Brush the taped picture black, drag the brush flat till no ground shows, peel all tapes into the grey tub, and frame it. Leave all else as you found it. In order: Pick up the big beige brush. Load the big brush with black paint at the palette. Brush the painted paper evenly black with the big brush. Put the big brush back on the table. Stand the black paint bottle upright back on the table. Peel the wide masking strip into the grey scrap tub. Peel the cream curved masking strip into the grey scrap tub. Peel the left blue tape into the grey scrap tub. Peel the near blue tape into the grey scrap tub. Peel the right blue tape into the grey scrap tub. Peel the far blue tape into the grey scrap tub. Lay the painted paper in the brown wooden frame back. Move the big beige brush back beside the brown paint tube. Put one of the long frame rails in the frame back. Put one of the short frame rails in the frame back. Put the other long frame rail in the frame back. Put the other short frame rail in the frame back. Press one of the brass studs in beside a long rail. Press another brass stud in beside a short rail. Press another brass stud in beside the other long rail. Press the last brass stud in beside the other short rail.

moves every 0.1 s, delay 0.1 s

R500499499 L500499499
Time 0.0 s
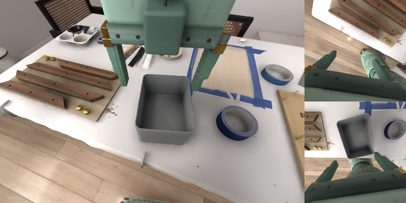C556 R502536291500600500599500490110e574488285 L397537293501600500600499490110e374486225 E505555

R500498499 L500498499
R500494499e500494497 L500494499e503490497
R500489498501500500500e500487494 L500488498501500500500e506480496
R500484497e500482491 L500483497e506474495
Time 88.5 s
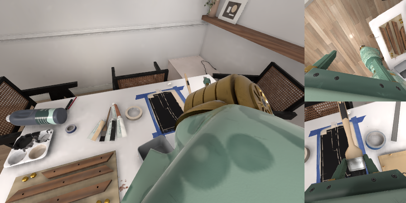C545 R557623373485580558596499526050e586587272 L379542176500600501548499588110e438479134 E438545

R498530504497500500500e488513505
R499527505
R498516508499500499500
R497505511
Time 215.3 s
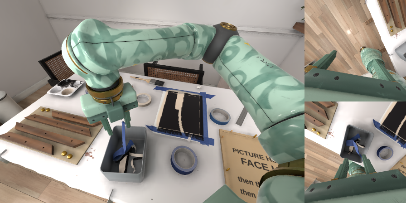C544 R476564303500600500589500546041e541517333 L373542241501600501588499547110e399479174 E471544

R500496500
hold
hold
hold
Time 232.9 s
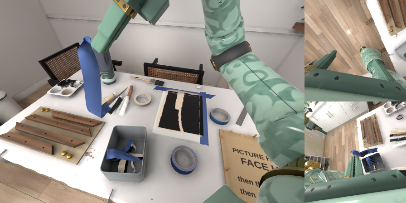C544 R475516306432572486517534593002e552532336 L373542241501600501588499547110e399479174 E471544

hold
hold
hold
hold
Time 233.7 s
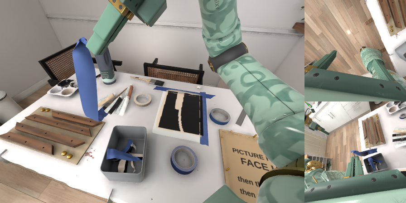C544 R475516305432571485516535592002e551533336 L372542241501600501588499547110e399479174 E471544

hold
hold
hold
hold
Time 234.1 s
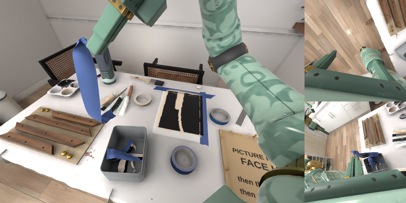C544 R475516305432571485516535592002e551533336 L372542241501600501588499547110e399479174 E471544

hold
hold
hold
hold
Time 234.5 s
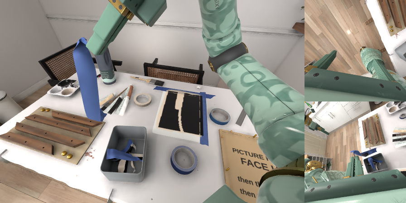C544 R475516305432571485516535592002e551533336 L372542241501600501588499547110e399479174 E471544

hold
hold
hold
hold
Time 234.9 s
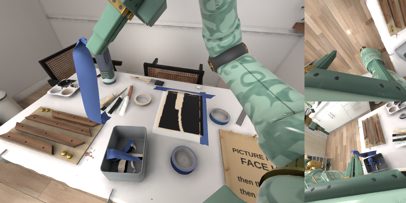C544 R475516305432571485516535592002e551533336 L372542241501600501588499547110e399479174 E471544

hold
hold
hold
hold
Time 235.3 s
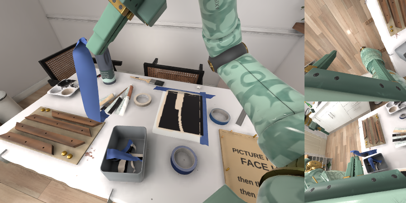C544 R475516305432571485516535592002e551533336 L372542241501600501588499547110e399479174 E471544

R516509500
R532518500
R537521501e537522497
R533524501500500499500e534525495
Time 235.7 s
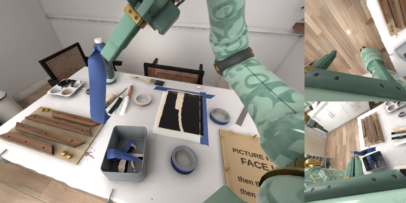C544 R483521305431571485516535592002e563539335 L372542241501600501588499547110e399479174 E471544

R522532500500500497500e527526493
R511539500501500496500e518529493
R504542500501500496500e510530492
R501543500501500495500e507529492
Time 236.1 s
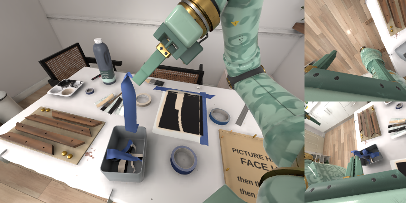C544 R492536305434574486518534592002e572552332 L372542241501600501588499547110e399479174 E471544

R499543501502500494500e504526492
R498544501502500493500e502525492
R498545502503500491500e500522492
R498546503504500489500e498519493
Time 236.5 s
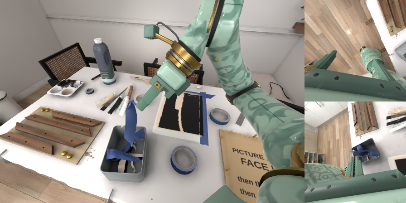C544 R491554305440579487520530593002e573561329 L373542241501600501588499547110e399479174 E471544

R497547503504500488500e495516494
R496546504504499487500e491514496
R495543505504498486500e486510499
R494541506505497484500e482505501
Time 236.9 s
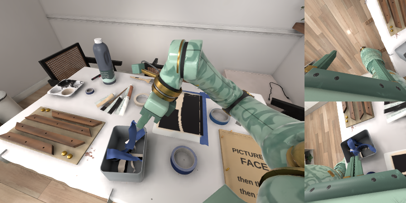C544 R490575307455589491524521595002e570569326 L372542241501600501588499547110e399479174 E471544

R493538506505496484500e479502503
R493535506505496484500e478501502
R494535506504496485500e478503500
R495536505504496486500e480507498
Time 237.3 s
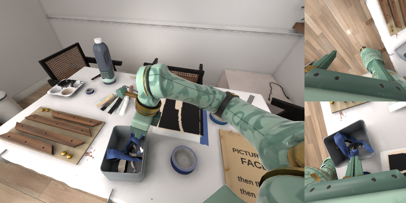C544 R487592310479598496522509597002e561571327 L373542241501600501588499547110e399479174 E471544

R495537503504496488500e481511495
R496533503503496490500e484512493
R498519501502498494500
hold
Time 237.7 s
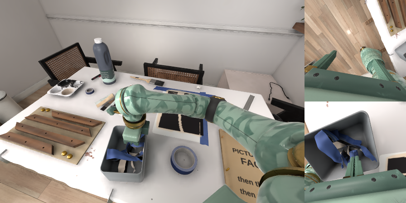C544 R485610311500600500516500599002e552576324 L373542241501600501588499547110e399479174 E471544

R500500500
hold
hold
R501499500500500500532
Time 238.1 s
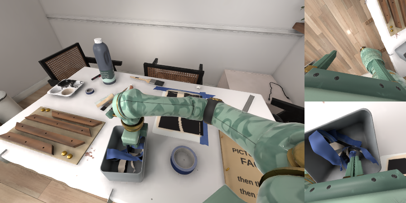C544 R484610312500600500516499599002e552576324 L372542241501600501588499547110e399479174 E471544

hold
hold
hold
hold
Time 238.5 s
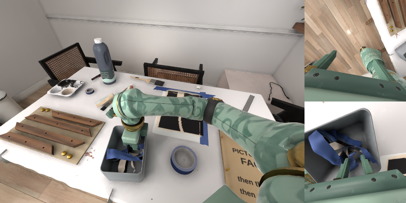C544 R485610312500600500516500599033e552575324 L372542241501600501588499547110e399479174 E471544

hold
R500496500
R499480499
R498464499
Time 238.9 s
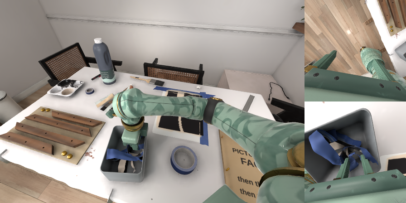C544 R485609312500600500516500599033e552575325 L372542241501600501588499547110e399479174 E471544

R498457499499501503500e496467515
R499457498498502506500e501474511
R500462498497503509500e508483506
R501468498497504512500e514494502
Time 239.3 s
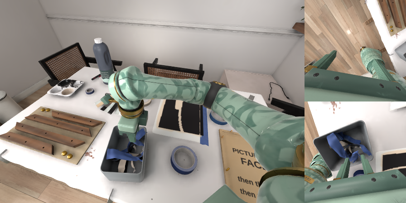C544 R484592311496600499518501598034e551561331 L373542241501600501588499547110e399479174 E471544

R502472498497505513500e516500500
R502474499497505513500e516502499
R501473499497505514500e516502498
R502474499497505513500e514503498
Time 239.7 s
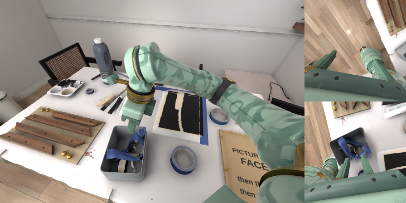C544 R484579311476597496523510597034e558560332 L372542241501600501588499547110e399479174 E471544

R502484499498503508500e508502499
hold
hold
hold
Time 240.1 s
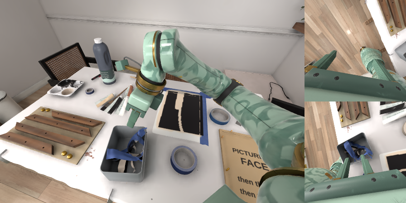C544 R485572310464593495527515595034e562561331 L373542241501600501588499547110e399479174 E471544

hold
B500500501
B502500510
B506501527
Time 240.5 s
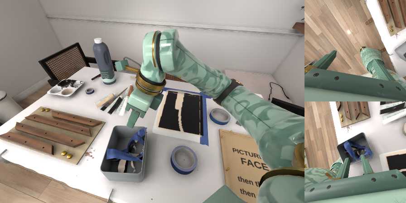C544 R484572310464593495526516595034e560561332 L372542241501600501588499547110e399479173 E471544

B510501543
B513502555
B514502560
B513502559
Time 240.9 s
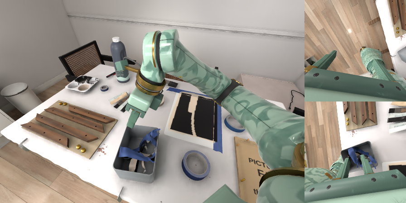C544 R484572310464593495526516595034e562561331 L372542241501600501588499547110e399479174 E471544

B511501550
B508501536
B504501517
hold
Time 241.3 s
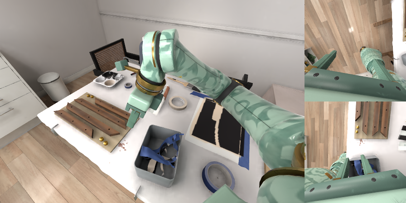C544 R485572310464593495526515595034e562560331 L373542241501600501588499547110e399479174 E471544

hold
hold
hold
R516511518509496499504
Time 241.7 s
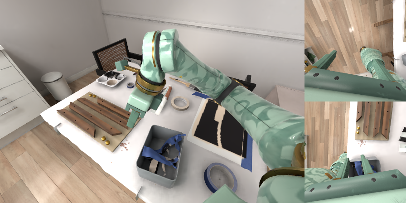C544 R484572310464593495526516595034e561561331 L373542241501600501588499547110e399479174 E471544

R533522537517493498507e538520486
R542524543518492497500e543524480
R544522541518491496503e542523476
R545520539517490494500e540521473
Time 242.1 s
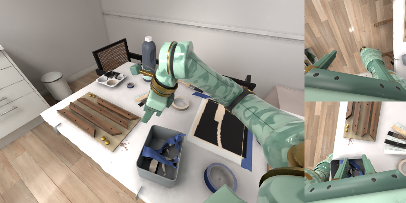C544 R496579323466594509518497598041e574567326 L372542241501600501588499547110e399479174 E471544

R547518538515491493503e536519471
R550516536513491492500e533518469
R552515533512490491500e528517468
R554514531510490490500e523516469
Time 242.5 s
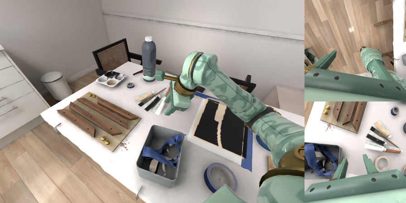C544 R517587339472593525502474597047e591576313 L372542241501600501588499547110e399479174 E471544

R555513530508490489500e517516471
R556511527506490489500e515511474
R557510525505490489500e517504477
R558509523503489489500e513503481
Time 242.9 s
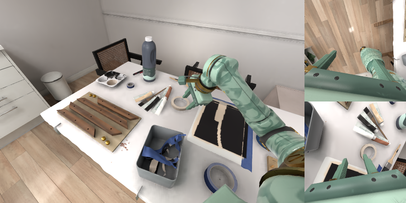C544 R541593352482593532481465592047e599583300 L372542241501600501588499547110e399479174 E471544

R559509521502489489500e506506484
R559509518500489490500e506503488
R559509516499488490500e510496491
R560508515498488490500e508496495
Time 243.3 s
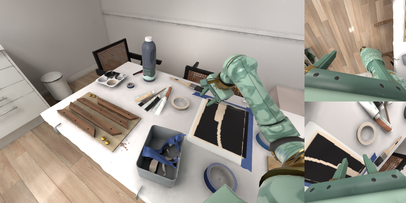C544 R566597361490595531461468586047e603585292 L372542241501600501588499547110e399479174 E471544

R561509513497488491500e503498499
R560510511495488492500e507492501
R560510510494488493500e508488504
R561510509494487494500
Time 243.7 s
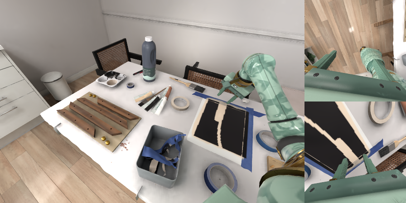C544 R593601367497597524441479578047e606582291 L373542241501600501588499547110e399479174 E471544

R560512507493487495500
R560513505492487495500
R558514504492487496500
R553515503493488498500
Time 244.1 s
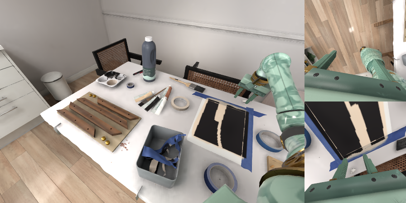C544 R619606370500599512426492566047e608576296 L372542241501600501588499547110e399479174 E471544

R548515503493489500500
R536511501495492500500
R517504499498496499500
hold
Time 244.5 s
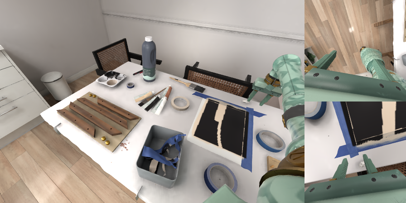C544 R640612371499600500415499553047e608563306 L372542241501600501588499547110e399479174 E471544

hold
hold
R502519505
R504536508
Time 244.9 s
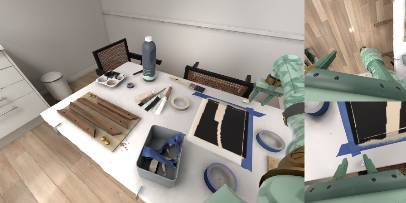C544 R641612371500600500415500553047e608563306 L373542241501600501588499547110e399479174 E471544

R503533506
R502521502
R501510501
R500504500500501499503
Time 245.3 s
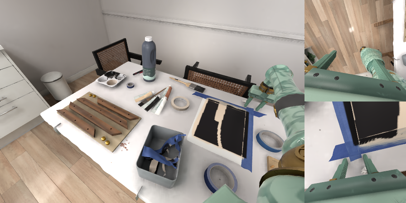C544 R642625373500600500415500553046e603560313 L373542241501600501588499547110e399479174 E471544

R500504500500501500500
hold
hold
hold
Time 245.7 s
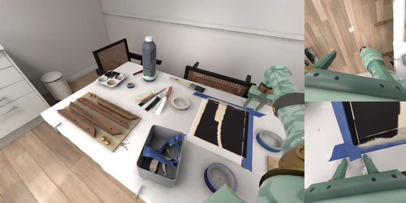C544 R642625373501600500415501553049e603560313 L373542241501600501588499547110e399479174 E471544

hold
R501503499499500500460
R501502499499500500460
R501502500500500501460
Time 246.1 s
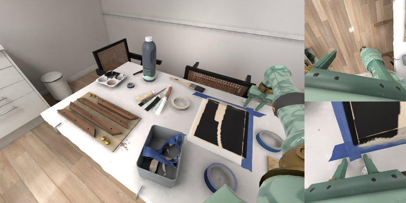C544 R642625373501600499415502553047e602560314 L373542241501600501588499547110e399479174 E471544

R499502501501500501492
R498502501501500500495
hold
hold
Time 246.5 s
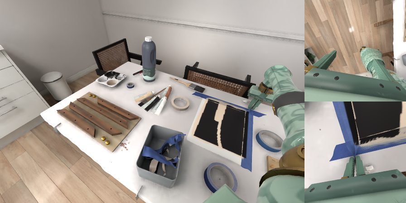C544 R643625373502600499416502553007e603560313 L373542241501600501588499547110e399479174 E471544

hold
R499502501500500501500
hold
hold
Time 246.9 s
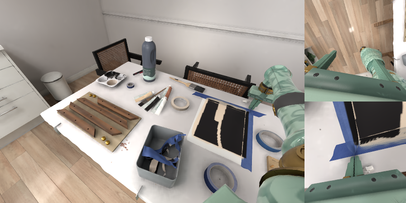C544 R643625373501600499415502553002e602559314 L373542241501600501588499547110e399479174 E471544

hold
hold
hold
hold
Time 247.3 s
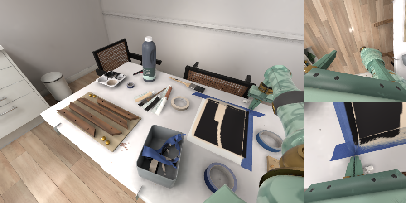C544 R642625373501600499415502553002e602559314 L373542241501600501588499547110e399479174 E471544

hold
R498499501504500499500
R498494498507499497500
R498489494508499496500
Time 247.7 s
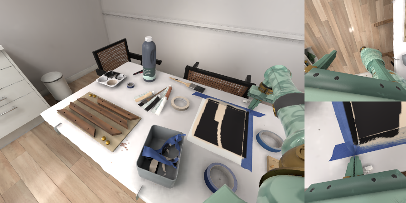C544 R642625373502600501415501553001e604563311 L373542241501600501588499547110e399479174 E471544

R494486489507500497500
R489484482505500498500e511521466
R486483476
R485484472
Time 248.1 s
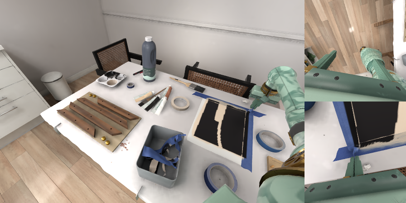C544 R639620369507599511415500553001e611573294 L372542241501600501588499547110e399479174 E471544

R489489479
R495495491
hold
R500500500
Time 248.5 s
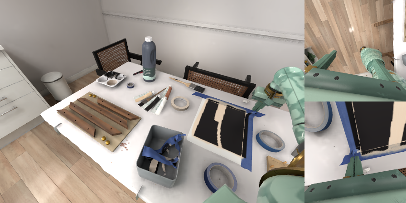C544 R634615361508599512415500553001e613578286 L372542241501600501588499547110e399479174 E471544

hold
hold
R499500501
R497500503500499500500 B500500498
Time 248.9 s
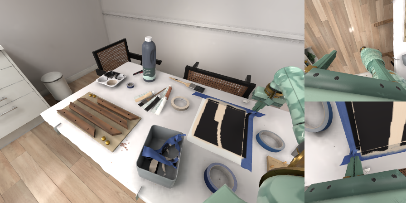C544 R634615361507599512415500553001e613577286 L372542241501600501588499547110e399479174 E471544

R494499504 B499500495
R491499506500498500500 B498500493
R489500508 B498500491
R487500511501498500500 B498499489
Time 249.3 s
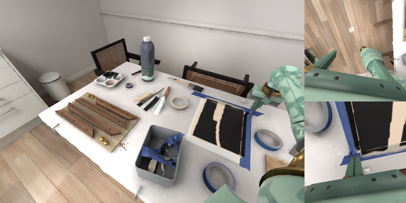C544 R632615362507599512414500551001e613577287 L372542241501600501588499547110e399479174 E471544

R484500513501497500500 B498499487
R482499514500497500500 B497500486
R480499514500497500500 B497500484
R478499515500496501500 B497499483
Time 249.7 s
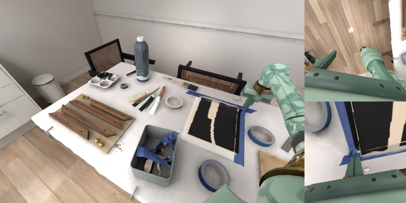C544 R625615368507599512412501548001e611576291 L372542241501600501588499547110e399479174 E471544

R476500517500496501500e490500516 B496499481
R474500518500496500500 B496500480
R472499518500496500500 B496500479
R470498518501496500500 B496499478
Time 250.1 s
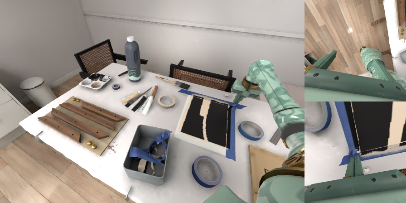C544 R614615375506599512409501542001e607575298 L373542241501600501588499547110e399479174 E471544

R470500518501495501500 B495499477
R469500519500495501500 B495499477
R468499518500495500500 B496499477
R467499517501495500500 B496500477
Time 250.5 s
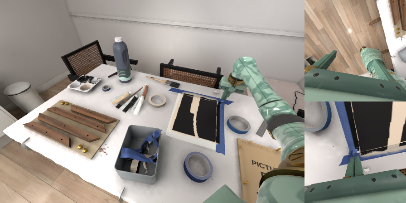C544 R599615385505599513406500535001e599574307 L373542241501600501588499547110e399479175 E471544

R467500516500495501500 B495500477
R468499515500496500500 B495499477
R469499514501496500500 B496499477
R470500514501495500500 B496500478
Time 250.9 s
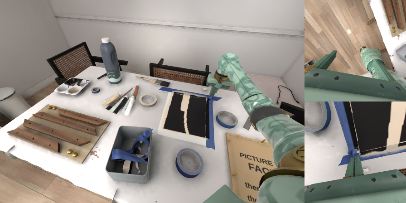C544 R586615392504599513404500529001e591574314 L373542241501600501588499547110e399479174 E471544

R470499513500495500500 B496500480
R471499511500496501500 B496499481
R474499510500497501500 B496499482
R476500509500497500500 B497499483
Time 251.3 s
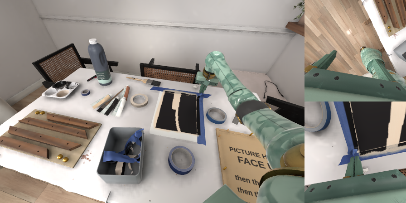C544 R573615397503599513403500523001e582573320 L373542241501600501588499547110e399479174 E471544

R478499507501497500500 B497500485
R480499507501497500500 B497500487
R483499505 B498500488
R486499504500498500500 B498500490
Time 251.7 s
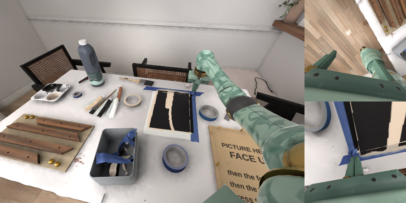C544 R563615401503599514402500518001e575572323 L373542241501600501588499547110e399479174 E471544

R489500504500498500500 B499500492
R492499502 B499499495
R496499501 B499499497
R499500500
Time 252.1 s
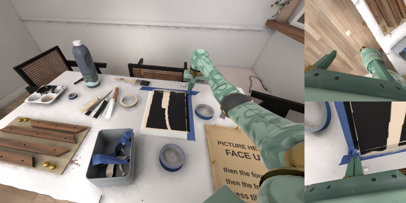C544 R558615403502599514401500516001e571571325 L373542241501600501588499547110e399479174 E471544

hold
hold
hold
hold
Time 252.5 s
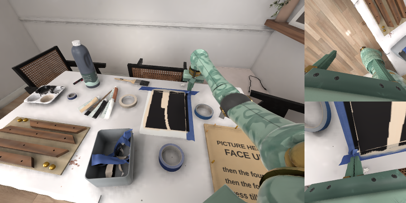C544 R558615403502599514401500516001e571571325 L373542241501600501588499547110e399479174 E471544

R497491482500500502500
R494483465500499504500
R495479459499499505500
R494479459499499505500
